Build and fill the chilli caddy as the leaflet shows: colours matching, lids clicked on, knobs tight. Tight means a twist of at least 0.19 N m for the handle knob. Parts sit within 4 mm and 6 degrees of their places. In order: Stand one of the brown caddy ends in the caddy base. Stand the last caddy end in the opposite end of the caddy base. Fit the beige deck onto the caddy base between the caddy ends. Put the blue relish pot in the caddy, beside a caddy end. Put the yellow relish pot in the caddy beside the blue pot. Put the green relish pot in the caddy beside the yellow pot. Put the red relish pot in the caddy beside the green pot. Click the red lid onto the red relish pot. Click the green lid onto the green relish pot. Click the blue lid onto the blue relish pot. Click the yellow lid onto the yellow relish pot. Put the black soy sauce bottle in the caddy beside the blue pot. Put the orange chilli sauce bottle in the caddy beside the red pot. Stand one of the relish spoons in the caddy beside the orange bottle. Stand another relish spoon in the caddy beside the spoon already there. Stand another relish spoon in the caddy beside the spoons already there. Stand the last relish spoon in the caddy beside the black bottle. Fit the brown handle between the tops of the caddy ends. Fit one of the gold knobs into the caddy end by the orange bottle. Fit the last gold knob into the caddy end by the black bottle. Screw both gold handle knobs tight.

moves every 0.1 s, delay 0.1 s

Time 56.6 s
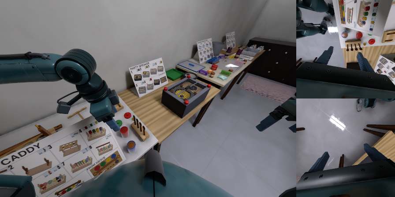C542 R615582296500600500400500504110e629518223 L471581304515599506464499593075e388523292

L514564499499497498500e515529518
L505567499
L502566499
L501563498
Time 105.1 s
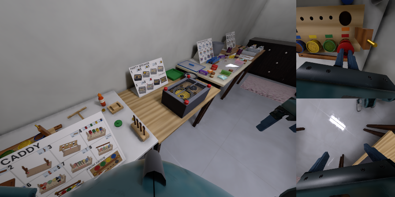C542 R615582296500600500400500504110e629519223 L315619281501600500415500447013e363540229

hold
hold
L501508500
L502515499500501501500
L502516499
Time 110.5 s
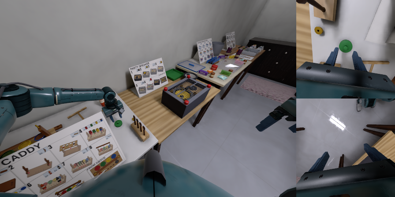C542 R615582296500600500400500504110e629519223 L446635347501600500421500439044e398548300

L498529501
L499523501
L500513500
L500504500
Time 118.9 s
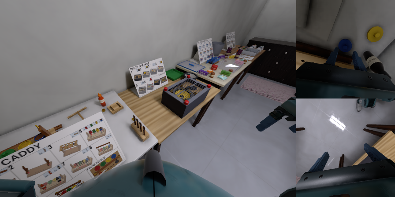C542 R615582296500600500400500504110e629519223 L345635249500600499439500421044e378550190

L500512501
L501524501500500501500
L501527501
L500523500
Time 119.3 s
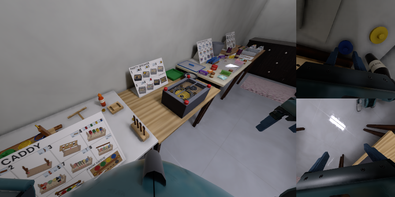C542 R615582296500600500400500504110e629519222 L345643250500600499439499421044e377552192

L500513500
hold
L500500500
L500500500500500500460
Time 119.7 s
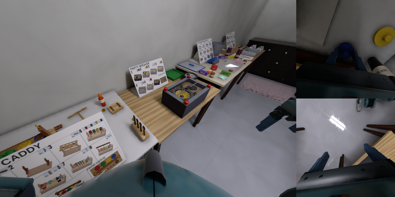C542 R615582296500600500400500504110e629519223 L345646250500600500439499421044e377553193

L500500500500500500460
L500500500500500500460
hold
hold
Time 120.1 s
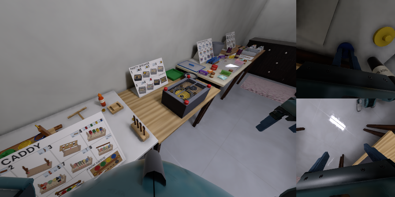C542 R615582296500600500400500504110e629519223 L345646250499600500439499421018e377553193

hold
hold
hold
L500486500e503498495
L500470500e505491490
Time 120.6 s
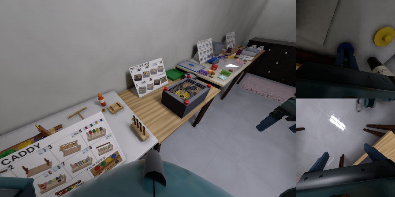C542 R615582296500600500400500504110e629519223 L345646250500600499439499421013e377553193

L500454500e506484487
L500442501e507480486
L499435502e506481489
L497435505500498499500e503484494
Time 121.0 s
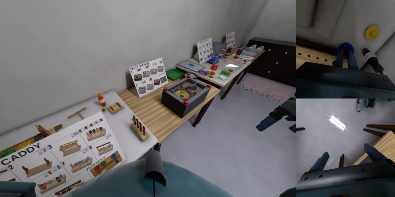C542 R615582296500600500400500504110e629519223 L345624250499600500439499421013e379547188

L492444518500494499500
L488455533500490499500
L488473550499486500500
L491489561499483500500e471498549
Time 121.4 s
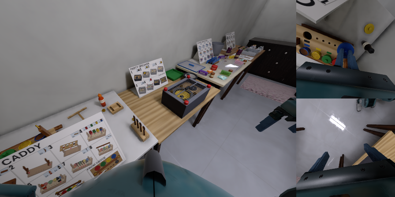C542 R615582296500600500400500504110e629519223 L341602263500600499451499413013e374541196

L498503566500481500500e474503554
L504510566501480501500
L509515564501480501500
L513519562500481500500
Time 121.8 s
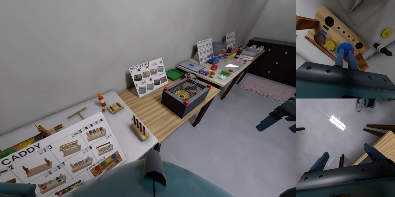C542 R615582296500600500400500504110e629519223 L342605290500600499477499403013e364541219

L513522560500482500500
L512525556501483501500
L508526541501487501500
L505523525501493501500
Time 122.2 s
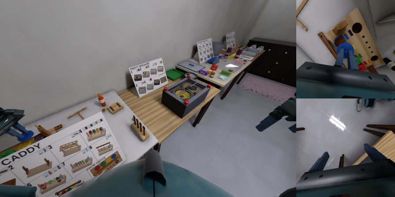C542 R615582296500600500400500504110e629519222 L347616312500600498501498400013e363539243

L501514511501497500500
hold
hold
L500500499
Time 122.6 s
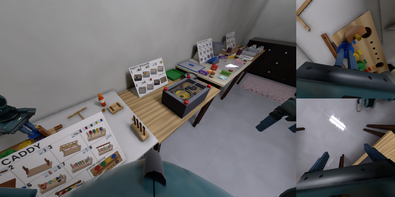C542 R615582296500600500400500504110e629519223 L348619315500600499504499400013e363540246

hold
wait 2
L500509500
L500517500
L499518499499500501500
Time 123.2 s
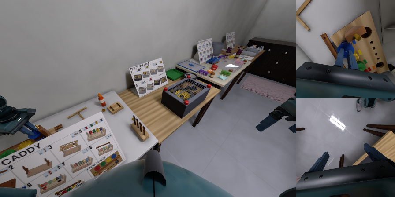C542 R615582296500600500400500504110e629519223 L348622315500600499503499400013e363540248

L499514499
L500511500
L500510500
L500507500
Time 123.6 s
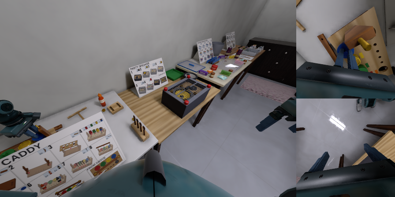C542 R615582296500600500400500504110e629519223 L348627315499600499504499400013e364540249

hold
hold
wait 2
L500504499500500499521
hold
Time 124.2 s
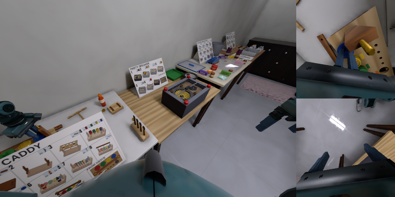C542 R615582296500600500400500504110e629519223 L348628315499600499504499400016e364541250

hold
hold
hold
hold
hold
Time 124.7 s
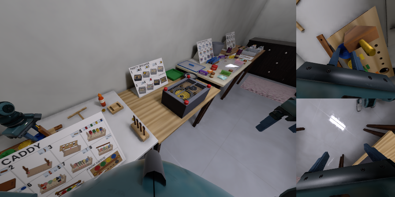C542 R615582296500600500400500504110e629519223 L348628315500600499504499400034e364541250

hold
L499489496
L499476490500500500510
L497464476
L496460461e499500451
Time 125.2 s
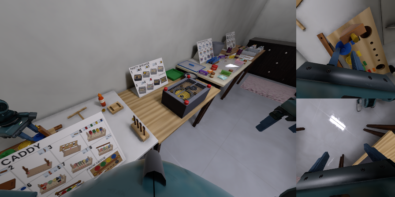C542 R615582296500600500400500504110e629519222 L347620310500600499503499400034e363539241

L495463450e502504441
L495469445
L494476441
L494481438499499500500
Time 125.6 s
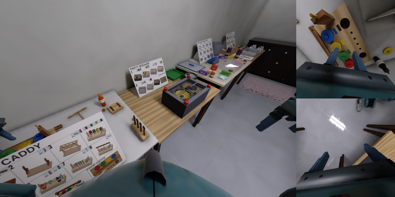C542 R615582296500600500400500504110e629519223 L345606288499600500504500400044e365541216

L494487436499498499500e520503446
L494492435499497499500e525503446
L495498435500497499500e528503451
L496503435500497500500e531500454
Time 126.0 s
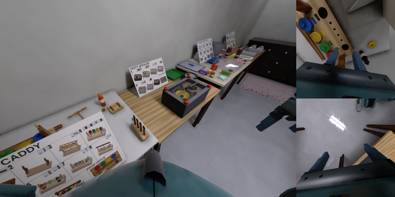C542 R616582296500600500400500504110e629519223 L342602261500600499507499400044e375542193

L498513438500497500500e531503461
L500523441
L502533447500498499500
L504542451499497499500e520490481
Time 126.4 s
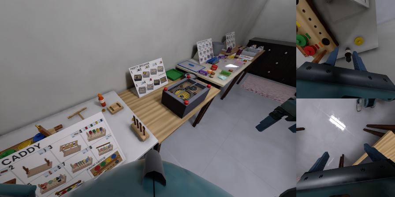C542 R615582296500600500400500504110e629519223 L342611236500600500511500401044e388544178

L505548459e510481490
L505549467500499501500e501485497
L504542479500499501500e494488505
L502531489e488491510
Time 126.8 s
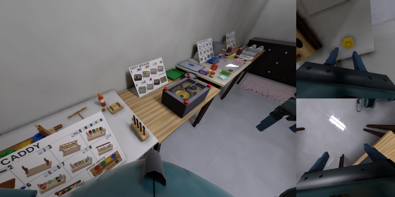C542 R616582296500600500400500504110e629519223 L343630222500600499513499401044e389537177

Re500500500 L500517496e491494508
hold
hold
hold
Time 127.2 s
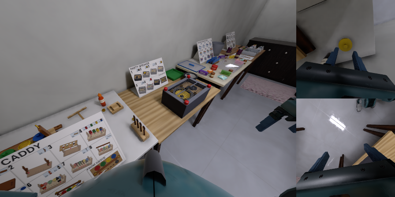C542 R615582296500600500400500504110e629519223 L343634220500600499513499401044e387535179

hold
L501513501e492497508
L502525502e484496516
L502528501e483501517
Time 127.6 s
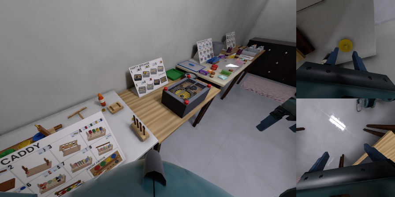C542 R615581296500600500400500504110e629519223 L344639221500600499513499401044e384534182

L500523500e488503513
L500514500
hold
hold
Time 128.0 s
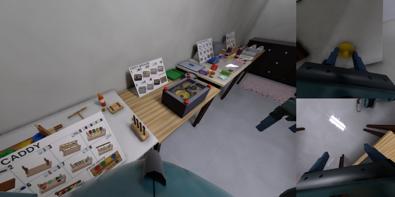C542 R615582296500600500400500504110e629519222 L344646221500600499513499401044e381536186

L500500500500500500460
L500500500500500500460
L500500500500500500460
L500500500500500500466
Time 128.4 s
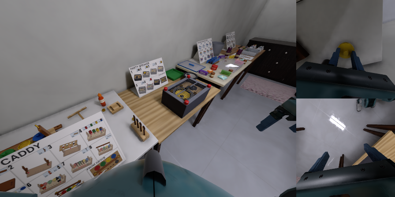C542 R615582296500600500400500504110e629519222 L344646221500600499513499401025e381536186

hold
L500500500
hold
hold
L500488501
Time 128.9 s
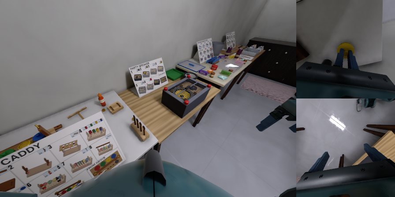C542 R615582296500600500400500504110e629519223 L344646221500600499513499401014e381536186

L500474502
L499459507e504467500
L498449514e504462503
L497446522e505467503
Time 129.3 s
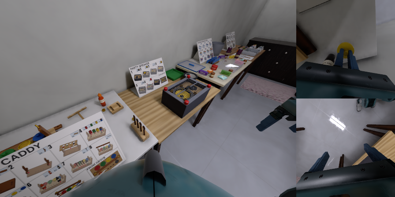C542 R615582296500600500400500504110e629519223 L344630224500600499513499401014e382524185

L496447527e505477502
L496450534
L496454539501501499500
L496464547501503499500
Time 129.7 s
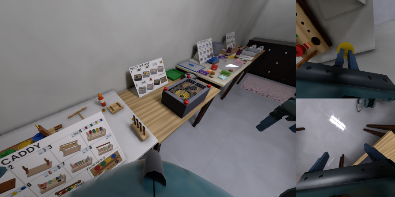C542 R615582296500600500400500504110e629519223 L342609238500600499513499401014e383515188

L496474554500503500500
L497487560500503500500
L497498561500503500500
L498506561500504500500e473519542
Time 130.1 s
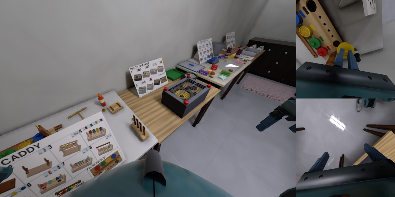C542 R615582296500600500400500504110e629519223 L341602258501600499508499400014e376515197

L498509561
L498514560501502500500
L497519558501502500500
L495525554
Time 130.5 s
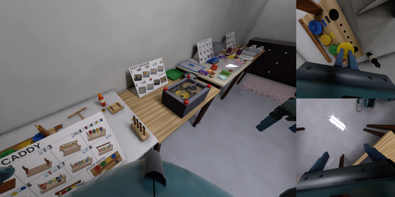C542 R615582296500600500400500504110e629519223 L341607284501600499504499400014e366524216

L493529548
L493526537
L494519525
L496509512
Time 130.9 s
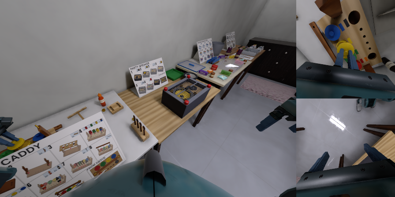C542 R615582296500600500400500504110e629519222 L338619303501600499504499400014e362536238

L498503503500500501500
hold
hold
L500500500
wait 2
L499508499
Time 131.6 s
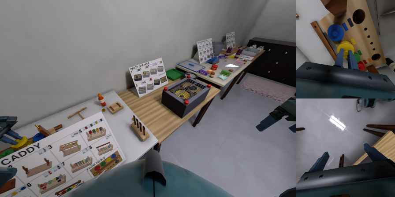C542 R615582296500600500400500504110e629519223 L338619304500600499504499400014e362537239

L498516499
L498518499
L499514500
L500512500
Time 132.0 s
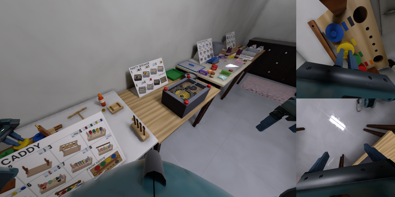C542 R615582296500600500400500504110e629519222 L337625304501600499504499400014e363538241

L500510500
L500506500
L500504500
hold
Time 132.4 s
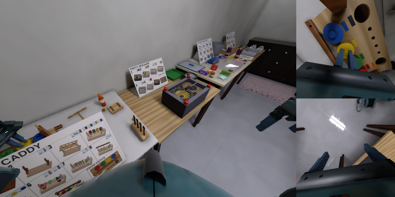C542 R615582296500600500400500504110e629519223 L337628304500600500504500400014e362539242

hold
hold
L500504500500500500520
hold
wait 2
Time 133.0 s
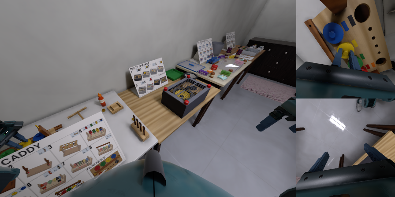C542 R615582296500600500400500504110e629519223 L337628304500600500504500400026e363539242

hold
hold
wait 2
L500488495
L500474488499500500518
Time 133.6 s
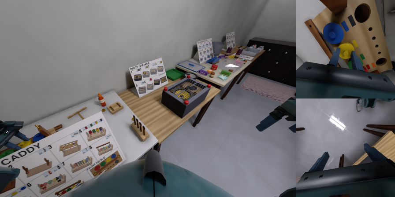C542 R615582296500600500400500504110e629519222 L337627303500600499504499400034e363538241

L499460475500499501500
L499456461500498502500e504472453
L496460448500497502500e508472448
L495470441500497502500
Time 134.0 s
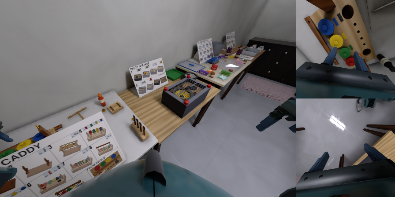C542 R615582296500600500400500504110e629519223 L336610288497600499506500400052e364528224

L492478436499497502500
L490485434499497502500
L488494433500497502500
L486503434500497502500e521490462
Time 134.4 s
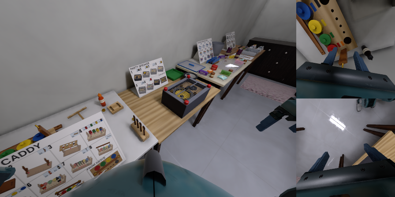C542 R615582296500600500400500504110e629519223 L333603264494600499510499401052e370519208

L485513436499498502500e518499468
L485520441499498502500
L488519453
L491514467
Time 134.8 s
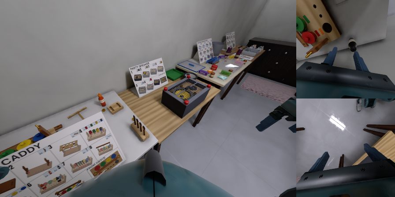C542 R615582296500600500400500504110e629519223 L326610237491600498513500401052e378518193

L495508482
L498503494500500500500
hold
hold
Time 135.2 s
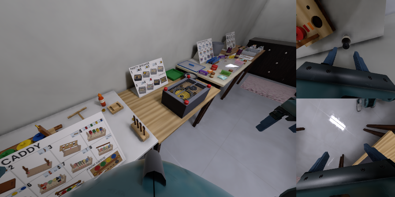C542 R615582296500600500400500504110e629519223 L325612232492600498513500401052e379519191

hold
L501512500
L501524500
L501528500
L500523500500501500500
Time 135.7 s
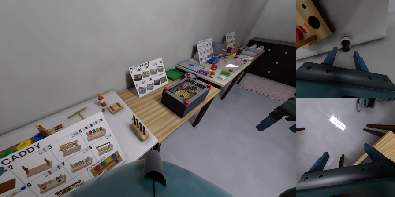C542 R615582296500600500400500504110e629519223 L325620232492600498513500401052e377522193

L500513500
hold
hold
L500500500500500500460
L500500500500500500460
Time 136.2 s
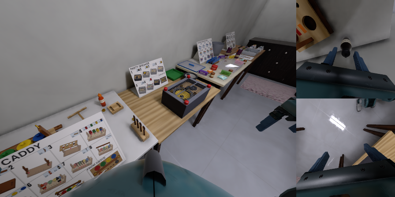C542 R615582296500600500400500504110e629519223 L325623232492600498513500401052e376524194

L500500500500500500460
L500500500500500500460
L500500500500500500466
hold
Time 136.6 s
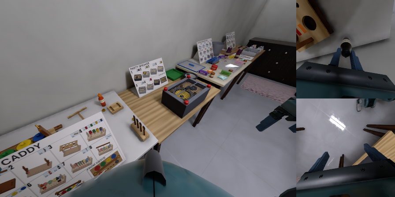C542 R615582296500600500400500504110e629519223 L325623232492600499512500401025e376524194

hold
hold
L501488501500502500500
L503473505500505500500
L507459514500510499500
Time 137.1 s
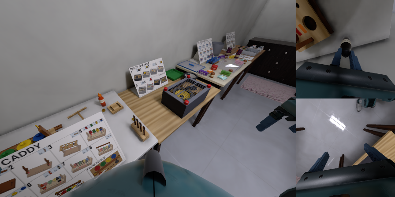C542 R616582296500600500400500504110e630519223 L325620232492600499510500401025e378521193

L513452525500515499500
L518455536500518500500
L524463544500520500500e500490505
L529477551500522499500e494497510
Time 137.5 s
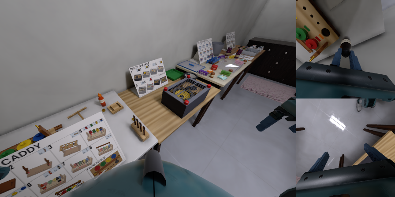C542 R615582296500600500400500504110e629519223 L330603242492600500492499400025e380515192

L532488554500522499500e488502517
L533497555500522499500
L533501555501522500500
L533506555501520500500
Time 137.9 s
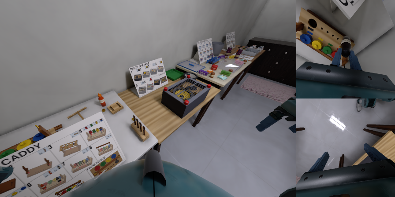C542 R615582296500600500400500504110e629519223 L345597267493600502457499410025e374516202

L532509555501519500500
L531510555500516500500
L530510553501513500500
L524508542501508500500
